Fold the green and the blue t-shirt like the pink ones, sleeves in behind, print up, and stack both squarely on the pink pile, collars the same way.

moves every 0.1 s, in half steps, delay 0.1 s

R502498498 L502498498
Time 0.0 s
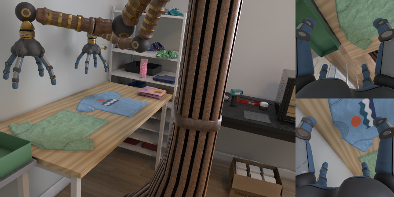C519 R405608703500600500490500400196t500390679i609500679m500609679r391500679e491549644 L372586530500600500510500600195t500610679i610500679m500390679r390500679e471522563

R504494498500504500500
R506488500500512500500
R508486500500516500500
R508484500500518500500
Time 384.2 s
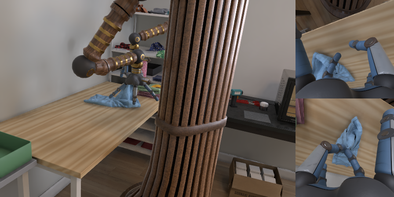C519 R479619693500600500429500430000t500490675i629500671m500510673r385500677e568509732 L488637635500600499508499400041t500531679i646500657m500470679r354500657e428571550

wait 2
L494500504502500500500t500498500m500503500
L486502510504500500500t500495500m500505500
L482504512506500500500
L482504514506500500500t500499500m500501500
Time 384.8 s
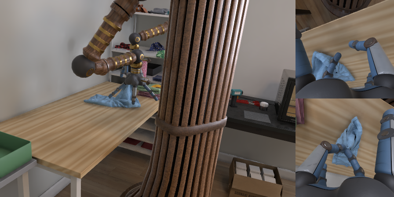C519 R479619693500600500429500430000t500490675i629500671m500510673r385500677e568509732 L486638635500600500508500400040t500530679i646500657m500471679r354500657e427571550

L480504516506500500500t500495498i497500502m500508497r502500502
L478504520506500500500t500498500i499500500m500501500r501500500
L478506520506500502500t500497499i499500501m500505498r501500501
L478506520506500502500t500494498i496500503m500509496r504500503
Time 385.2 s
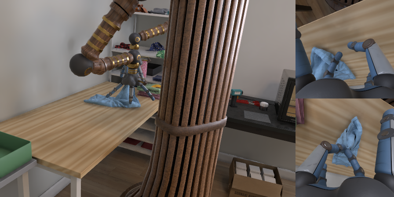C519 R479619693500600500429500430000t500490675i629500671m500510673r385500677e568509732 L481639640500600505508505400027t500524678i644500659m500477678r354500658e425569549

L478506522506500500500t500501501i501500499m500498501r496500496
L478506522508500500500m500496502r497500497
L478508522508500502500i503500498
L480508524508500502500
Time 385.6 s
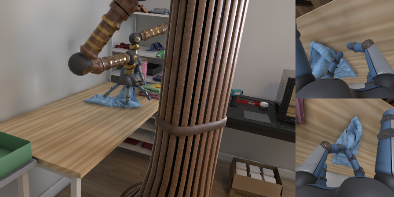C519 R479619693500600500429500430000t500490675i629500671m500510673r385500677e568509732 L476641645499600509507509401025t500523678i644500658m500478678r355500658e423568549

L482510524508500500500i501500500e504502500
L482510524508500500500
L484510526508500500500
L486512526506500500500
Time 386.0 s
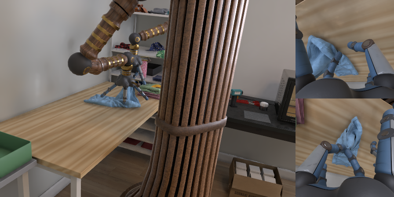C519 R479619693500600500429500430000t500490675i629500671m500510673r385500677e568509732 L471643651499599515507515401030t500525679i647500657m500475679r354500657e423568548

L488512524506500500500
L490512524508500502500
L490512524508500502500
L492512522506500500500
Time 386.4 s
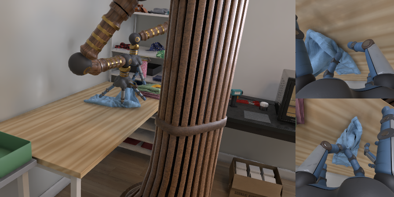C519 R479619693500600500429500430000t500490675i629500671m500510673r385500677e568509732 L468646657499598519507519402030t500525679i646500657m500475679r354500657e424569550

L492510520506500500500
L494510520506500500500
L494510518506500500500
L496508514
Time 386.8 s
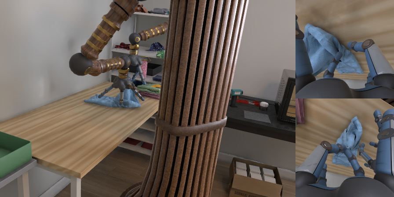C519 R479619693500600500429500430000t500490675i629500671m500510673r385500677e568509732 L466649662498597523507523403030t500525679i646500657m500475679r354500657e424569551

L498502508504498502500
hold
L502498498500500500500
hold
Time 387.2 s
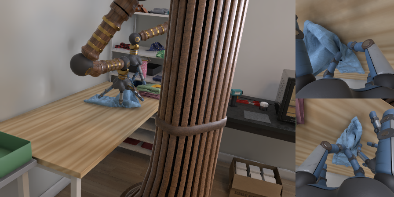C519 R479619693500600500429500430000t500490675i629500671m500510673r385500677e568509732 L465650664498597526508526404030t500525679i646500657m500475679r354500657e425570551

hold
hold
L504502504t500499500m500501500
L508502508
L512504510
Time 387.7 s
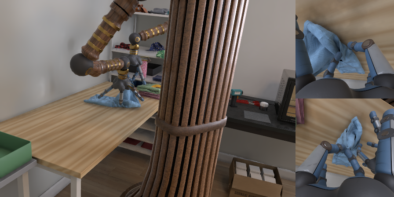C519 R479619693500600500429500430000t500490675i629500671m500510673r385500677e568509732 L465650665498597525508525404030t500525679i646500657m500475679r354500657e425570552

L514504510
L512506510
L510508508
L510510506
